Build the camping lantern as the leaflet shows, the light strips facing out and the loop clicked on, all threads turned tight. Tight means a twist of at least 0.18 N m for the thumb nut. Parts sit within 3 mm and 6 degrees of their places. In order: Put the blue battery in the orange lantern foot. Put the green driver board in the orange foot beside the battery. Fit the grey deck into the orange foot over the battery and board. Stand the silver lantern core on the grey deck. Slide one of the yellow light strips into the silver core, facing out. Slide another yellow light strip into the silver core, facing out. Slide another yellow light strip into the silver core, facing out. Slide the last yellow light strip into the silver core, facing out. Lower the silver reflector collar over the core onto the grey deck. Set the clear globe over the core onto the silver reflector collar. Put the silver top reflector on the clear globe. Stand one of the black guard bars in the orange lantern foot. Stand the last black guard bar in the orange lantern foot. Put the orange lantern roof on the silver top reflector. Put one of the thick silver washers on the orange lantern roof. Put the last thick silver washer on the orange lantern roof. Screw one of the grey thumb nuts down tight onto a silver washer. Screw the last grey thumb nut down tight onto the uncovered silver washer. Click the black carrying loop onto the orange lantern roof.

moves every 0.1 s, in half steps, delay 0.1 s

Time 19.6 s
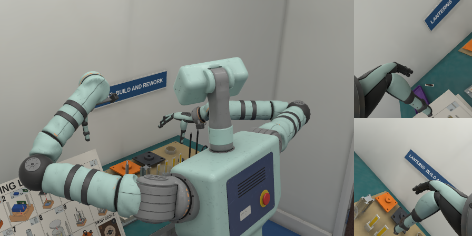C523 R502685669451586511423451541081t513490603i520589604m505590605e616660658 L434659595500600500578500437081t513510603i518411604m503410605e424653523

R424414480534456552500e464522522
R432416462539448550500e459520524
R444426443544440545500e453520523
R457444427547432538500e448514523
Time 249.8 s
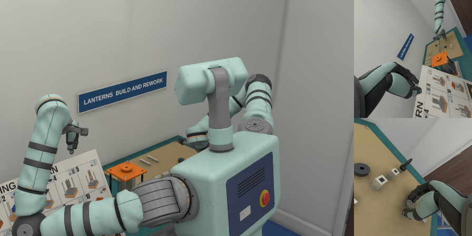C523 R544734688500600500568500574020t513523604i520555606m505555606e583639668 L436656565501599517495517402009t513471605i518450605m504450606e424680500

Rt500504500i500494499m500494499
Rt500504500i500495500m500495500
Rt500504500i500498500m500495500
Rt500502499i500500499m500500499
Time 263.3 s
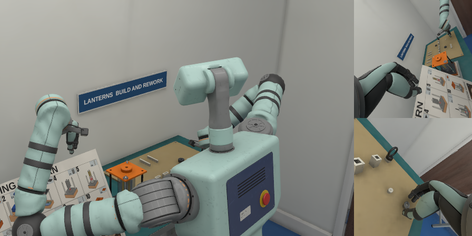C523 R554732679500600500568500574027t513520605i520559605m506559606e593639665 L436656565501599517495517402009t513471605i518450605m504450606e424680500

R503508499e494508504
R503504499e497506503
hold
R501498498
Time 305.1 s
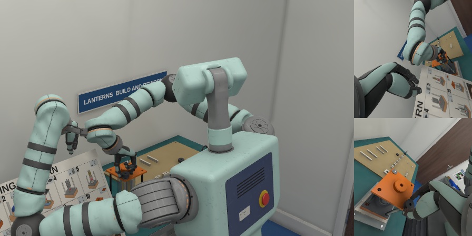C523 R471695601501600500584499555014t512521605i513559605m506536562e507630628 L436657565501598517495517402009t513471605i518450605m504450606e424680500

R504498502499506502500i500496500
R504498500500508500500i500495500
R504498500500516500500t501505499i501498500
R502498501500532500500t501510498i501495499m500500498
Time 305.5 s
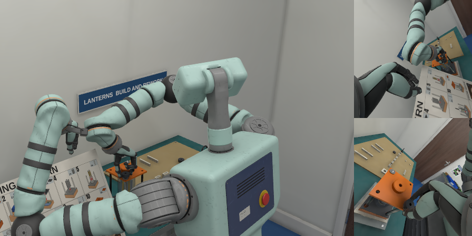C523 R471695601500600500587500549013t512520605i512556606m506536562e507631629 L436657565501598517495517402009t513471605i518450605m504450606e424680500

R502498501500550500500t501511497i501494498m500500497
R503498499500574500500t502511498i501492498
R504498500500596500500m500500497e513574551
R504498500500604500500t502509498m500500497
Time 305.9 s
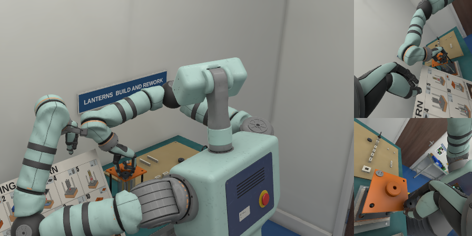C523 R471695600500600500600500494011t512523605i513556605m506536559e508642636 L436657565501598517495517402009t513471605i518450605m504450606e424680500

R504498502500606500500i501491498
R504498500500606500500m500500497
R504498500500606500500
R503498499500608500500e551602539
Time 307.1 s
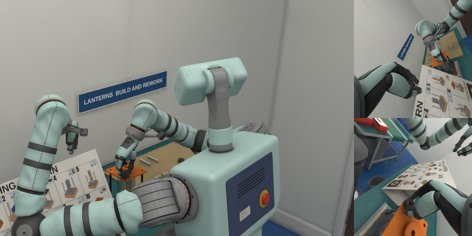C523 R471695601500600500421500439011t513523605i513556606m506537553e535691654 L436657565501598517495517402009t513471605i518450605m504450606e424680500

R503498499500522500500
hold
hold
R502498501500492500500t500506499i500493498
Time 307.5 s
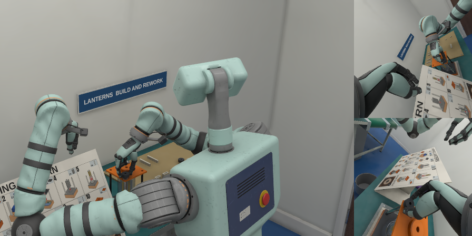C523 R471695601500600500415500447011t513523605i513556606m506537553e535692654 L436657565501598517495517402009t513471605i518450605m504450606e424680500

R502498501500482500500t500502500i500498500
R502498501500468500500t500499500i500501500
R502498501500452500500i501502500
R503498499500426500500t499498500
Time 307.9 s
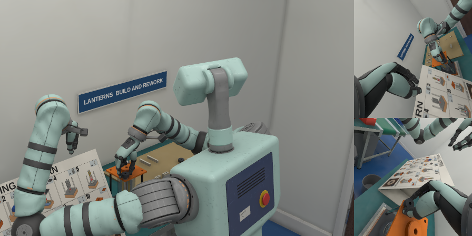C523 R471695601500600500430500428014t514522605i513558606m506537553e535691654 L436657565501599517495517402009t513471605i518450605m504450606e424680500

R504498500500404500500t499498500i500502500
R504496500500394500500t499496500i500504500
R503496499500392500500
R503496499500392500500i500502500m500500501e444424482
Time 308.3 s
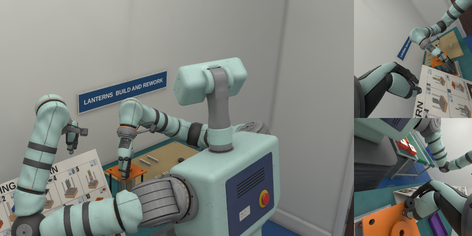C523 R471695601500600501501501400019t513518605i513562606m506537553e527679654 L436657565501599517495517402009t513471605i518450605m504450606e424680500

R503496499500390500500i499500500m500499505
R503496499500390500500i499499500m500500505
R503496499499392502500m500500505
R503496499499392502500m500500505
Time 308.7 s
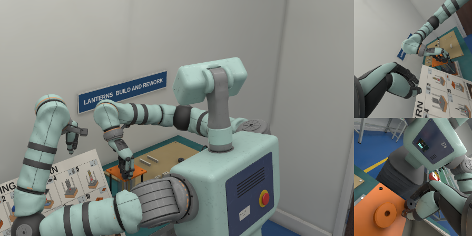C523 R471695601501600500568500426019t513517605i513562606m506537557e518664649 L436657565501599517495517402009t513471605i518450605m504450606e424680500

R503496499499392502500
R504498500499392502500
R504498500500392500500
R504496502502392501500
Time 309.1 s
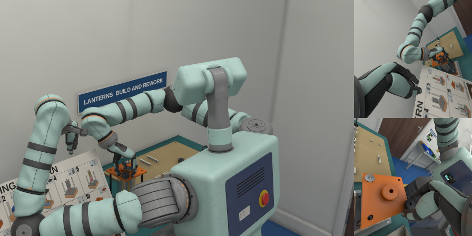C523 R471695601500600500600500510019t513517605i513561606m506537562e507638633 L436657565501599517495517402009t513471605i518450605m504450606e424680500

R504496502500398500500e495448461
R504498502500436500500
hold
Rm499500501
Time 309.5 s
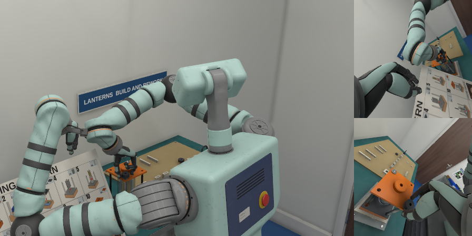C523 R471695601500600501583500556019t513517605i513561606m506537562e507631628 L436656565501598517495517402009t513471605i518450605m504450606e424680500

hold
Rt500504500i500495500
R503496497500506500500t500506500i500493500
R503496499500512500500t500506500i500493500
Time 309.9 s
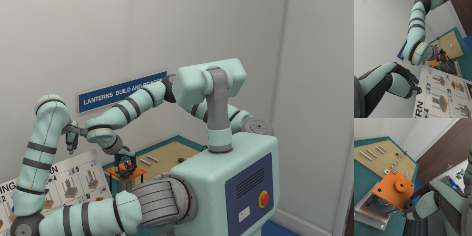C523 R471695601500600501584500554015t513520605i513558606m505536562e507631628 L436657565501598517495517402009t513471605i518450605m504450606e424680500

R504498502500510500500t500501500i501492500
R504498502500508500500t500503499i500495499
R504498500499510502500t501508498i501492498m500500499
R504498500499514502500t501511497i501491497m500500497
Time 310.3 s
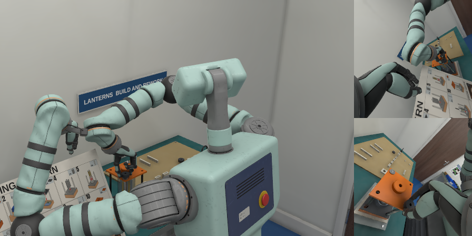C523 R471695601500600500588500547013t512521605i513555606m505536562e507632629 L436657565501598517495517402009t513471605i518450605m504450606e424680500

R502498501500530500500t501508498i501494498
R503498499500550500500t501505499i500496499m500500497
R503498499500574500500t501505499m500500497
R504498500500596500500
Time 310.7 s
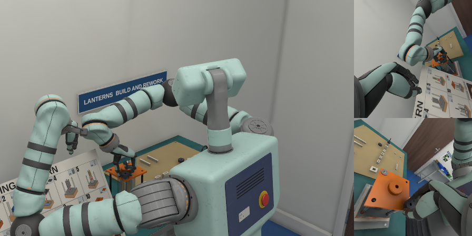C523 R471695601500600501599500511012t512521604i513556606m505537559e507638633 L436657565501598517495517402009t513471605i518450605m504450606e424680500

R504498500499604502500i501494498
R503498499499604502500e533596560
R503498499500606500500t501506499i501492498m500500499
R503498499500606500500t502507499i501491498m500500498
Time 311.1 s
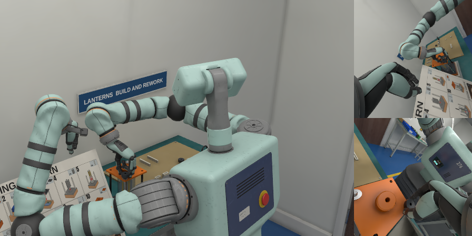C523 R471695601499600500583501445012t512522604i513556606m505537557e512653643 L436656565501598517495517402009t513471605i518450605m504450606e424680500

R502498501498606499500t502508499
R502498501498606499500t501509498i501490497m500500498e553596528
R502498501500606500500m500501498
R502498501500606500500
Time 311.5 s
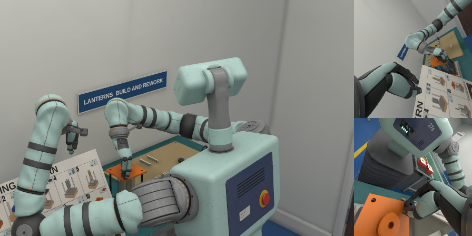C523 R471695601500600501518501402011t513522605i513556606m505537555e523674652 L436656565501598517495517402009t513471605i518450605m504450606e424680500

R502500501498606499500t501508498m500501498e545566506
R500500500498606499500
R502498501500604500500
R502498501500598500500e517524496
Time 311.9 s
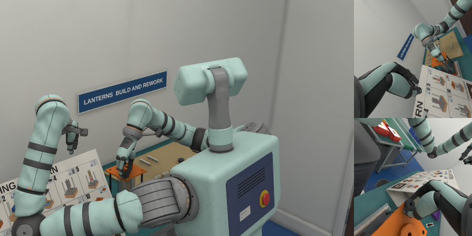C523 R471695601500600500441500419012t513523604i513556605m505538553e533688654 L436657565501598517495517402009t513471605i518450605m504450606e424680500

R502498501500562500500
hold
R502500501500502500500
hold
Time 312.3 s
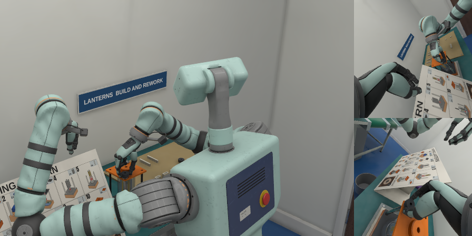C523 R470695601500600500415500447012t514522604i513556605m505538553e536691654 L436657565501598517495517402009t513471605i518450605m504450606e424680500

Rt500507498i501491498
R504498500500494500500t500503499i500496499
R504498500501486498500t499500500i500501500
R502498501501472498500t500499500i500501500
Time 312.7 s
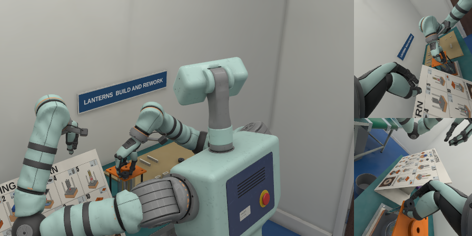C523 R471695601500600500418500443013t514522604i513557606m505538553e536691654 L436657565501598517495517402009t513471605i518450605m504450606e424680500

R502498501500458500500t500498500i500501500
R503498499500434500500t500498500i500502500
R504498500501408498500t500497500i500503500
R503496499500396500500
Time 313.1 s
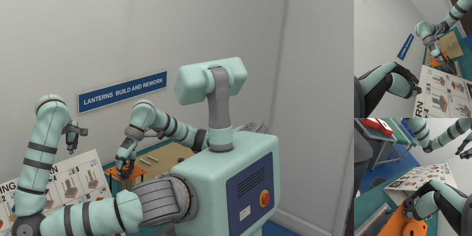C523 R471695601500600501446501416016t513520604i513559606m505538553e534689654 L436657565501599517495517402009t513471605i518450605m504450606e424680500

R503496499500392500500e453442493
R503496499500392500500m500499503
R503496499500392500500m500500505
R503496499500392500500m500500505
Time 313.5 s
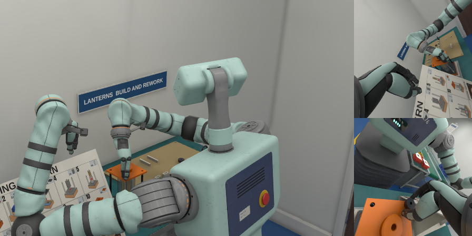C523 R471695601500600501535500406018t513518604i513561606m505537555e522671652 L436657565501599517495517402009t513471605i518450605m504450606e424680500

R504496500499392502500m500500505
R504496500499392502500t499500500m500500502
R503496499500392500500m500500502
R502498501499392502500m500500502
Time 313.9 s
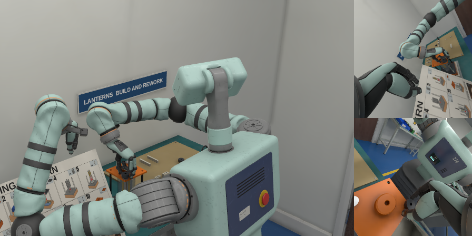C523 R471695601501600500593499463019t513518604i513561606m505537559e511649641 L436657565501599517495517402009t513471605i518450605m504450606e424680500

R504498502499394502500
R504496500500392500500
R504496502500392500500m500500501e491438450
R504498502500424500500m500500501
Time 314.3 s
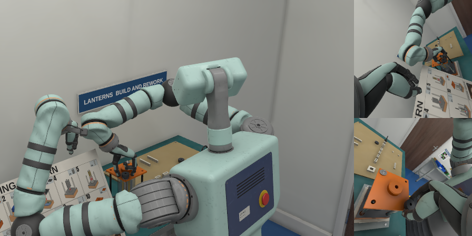C523 R471695601501600500591500542019t513518604i513561606m505537561e507632629 L436657565501598517495517402009t513471605i518450605m504450606e424680500

R504498500500470500500
R502498501499494502500m500500501
R502498501
Rt500501500i500498500
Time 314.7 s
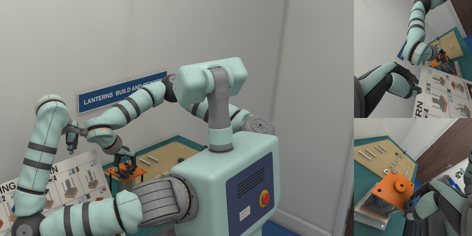C523 R471695601500600500584500554018t513518604i513561606m505537562e507631628 L436657565501599517495517402009t513471605i518450605m504450606e424680500

R503498499500506500500t500505500i500494500
R503496499500512500500
R504496500500512500500t500505500i500494500
R504498502500508500500t500501500i500497500
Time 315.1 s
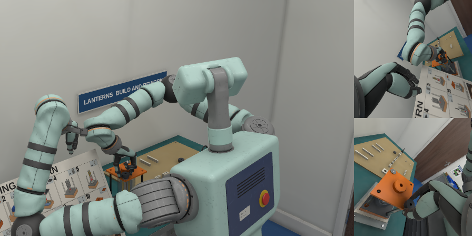C523 R471695601500600500587500549013t513521605i513556606m505537562e507631628 L436657565501598517495517402009t513471605i518450605m504450606e424680500

R504498502500508500500t500504499i500494498m500500499
R504498500500512500500t501508498i501492497m500500497
R503498499500524500500
R503498499500542500500t501509498i501492498m500500497
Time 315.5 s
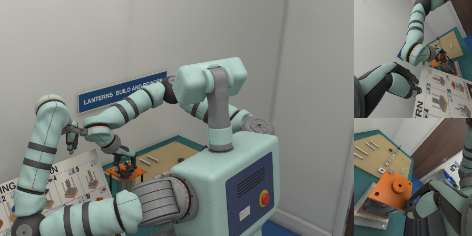C523 R471695601501600500592499539012t512521604i513555605m505537560e507633629 L436657565501598517495517402009t513471605i518450605m504450606e424680500

R503498499499568502500m500500497
R503496499499590502500e512568549
R504498500500600500500i501491498m500500497
R504498500500604500500i501490498
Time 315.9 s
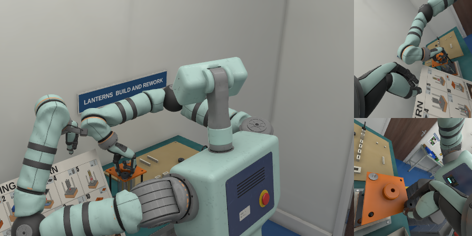C523 R471695601500600500597500477012t512522604i513556605m505537557e510646639 L436657565501598517495517402009t513471605i518450605m504450606e424680500

R503498499500606500500m500500498
R502498501500606500500m500500498
R502498501500606500500e550600541
R502498501500606500500
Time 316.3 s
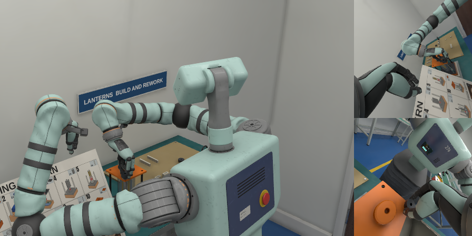C523 R471695601499600500551501414012t512522604i513555606m505537554e519667650 L436656565501598517495517402009t513471605i518450605m504450606e424680500

R502500501500604500500m500501498
R501500498500604500500
R500500500500606500500e547570507
R500500500500606500500
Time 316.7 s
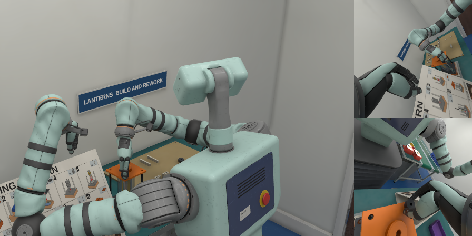C523 R471695601500600501473501404012t512522604i513555606m505538552e531684654 L436656565501598517495517402009t513471605i518450605m504450606e424680500

R502500501500604500500
R502500501500602500500
R502500501499572502500
R502498501501530503500
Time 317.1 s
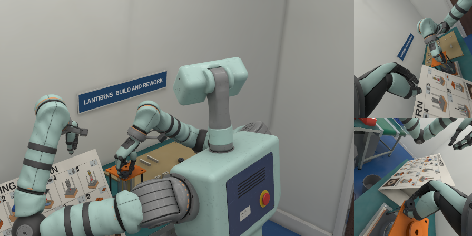C523 R471695601500600499417500444012t513522604i513556606m505538552e536690655 L436657565501598517495517402009t513471605i518450605m504450606e424680500

R502498501502506501500
hold
Ri501491498
R504500500503494499500t500503499i500496499
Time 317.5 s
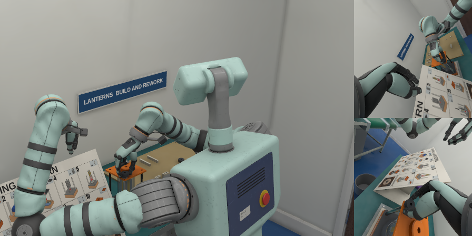C523 R470695601500600499415499447012t513522604i513556606m505538552e536690655 L436657565501598517495517402009t513471605i518450605m504450606e424680500

R504500500503486499500t500499500i500501500
R502500501502472501500
R502500501502458501500t499498500i500501500
R503498499503434499500t499498500i500502500e484488497
